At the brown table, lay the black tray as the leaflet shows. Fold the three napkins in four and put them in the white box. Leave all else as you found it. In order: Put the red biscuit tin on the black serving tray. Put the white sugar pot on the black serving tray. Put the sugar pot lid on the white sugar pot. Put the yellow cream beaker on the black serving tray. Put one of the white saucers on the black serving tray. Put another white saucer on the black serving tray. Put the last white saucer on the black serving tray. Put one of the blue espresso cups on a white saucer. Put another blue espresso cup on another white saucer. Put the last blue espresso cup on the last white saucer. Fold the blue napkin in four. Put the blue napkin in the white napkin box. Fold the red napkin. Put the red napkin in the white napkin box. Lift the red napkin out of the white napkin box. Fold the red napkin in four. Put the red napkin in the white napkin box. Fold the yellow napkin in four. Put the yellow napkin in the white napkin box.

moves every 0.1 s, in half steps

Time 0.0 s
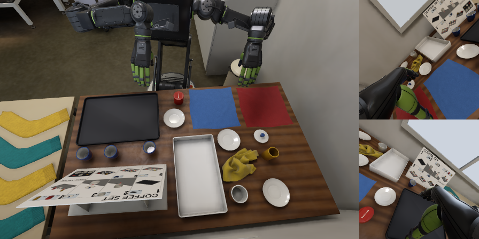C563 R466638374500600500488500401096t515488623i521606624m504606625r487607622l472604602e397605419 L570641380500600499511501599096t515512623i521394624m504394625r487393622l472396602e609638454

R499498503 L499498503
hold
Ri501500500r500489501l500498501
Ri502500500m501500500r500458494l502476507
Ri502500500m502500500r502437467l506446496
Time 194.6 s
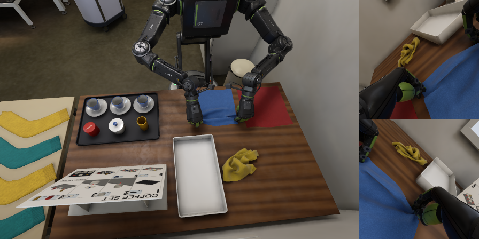C563 R522698345500600500524500403000t517546622i528551624m507553624r490543556l478542551e455643415 L579696350500600500504500600000t516446622i525452625m505460621r490460560l479460554e632648432

Lt505467479r500499497l500500498
Rt504532480 Ll500499498
hold
Lr499499499l500499499
Ll500499499
Lr499498499
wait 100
L501496502t504471482i492518491m499509494r500500501l500500501
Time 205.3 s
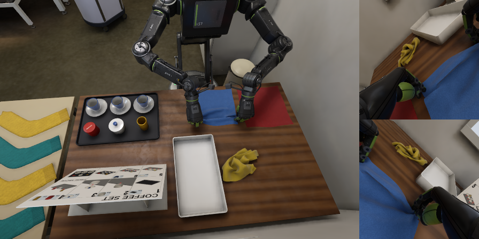C563 R522697345500600500524500403000t516546622i528551624m506553625r490543556l478542551e455643415 L579696350500600500504500600000t516445622i525452625m505460621r490457556l478458551e632647432

L501490502t502486492i495510495m500501499r500502503l501501503
L500482500t500512501i499494500m501485504r500502505l501502507
L498476501t499513502i499497500m501487504r500502508l500502504
L499474503t499522503i499488500m501480505l500501502
L501474502t499518505i499493501m501484507r500500504l500500502
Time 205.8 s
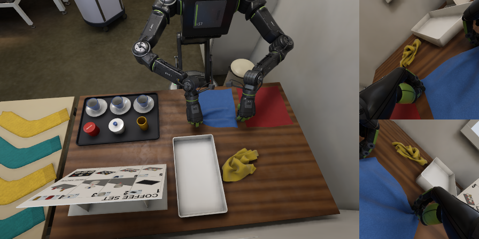C563 R522697345500600500524500403000t516546622i528551624m506553625r490543556l478542551e455643415 L579692350500600500504500600000t515447619i524448624m505458618r490460564l478461556e632646431

L500480500t499524504i502487501m500479507
L498486501i501492501m500481507r500500501
Li500495500l501500501
hold
Lt501501501m501499500l501500501
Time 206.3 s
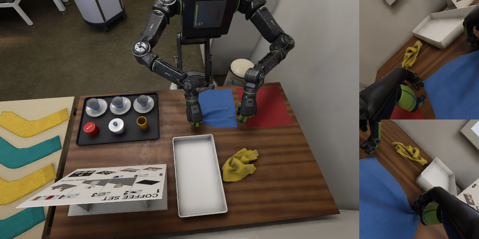C563 R522697345500600500524500403000t516546622i528551624m506553625r490543556l478542551e455643415 L579689350500600500504500600020t515471623i524435626m505436626r490460566l479461559e632645431

hold
L501498502
Lt500504501i500494501m500498500r500500501
Lt499516502i499481503m500487502r500502512l501502506
Lt500530501i498468501m499475503r498488541l500500526
Lt500534498i497468497m498471501r496456553l497478545
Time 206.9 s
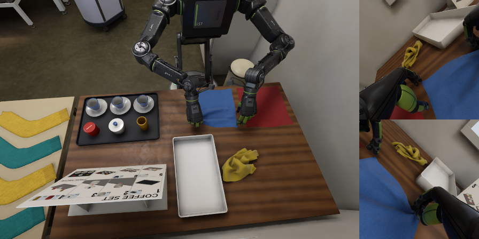C563 R522697345500600500524500403000t516546622i528551624m506553625r490543556l478542551e455643415 L579689350500600500504500600066t515493627i523408628m506417628r489457597l480463578e632645431

Lt501525497i498479496m498473498r497434538l492442537
Lt500513497m499482497r500454514l493438514
Lr502478499
Lr501490498l499485494
hold
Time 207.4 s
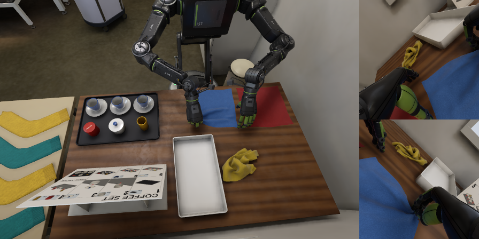C563 R522697345500600500524500403000t516546622i528551624m506553625r490543556l478542551e455643415 L579689350500600500504500600096t515512623i522394624m504394625r488396622l472397603e632645431

Lm500501500r500496499
Li500501500
L499498503t500499500i499503501m499500500r500502500l500501501
L496500501t500492502i499506502m500502500
Lt500495501i500504501m500505500r500505500l501503502
L496500501
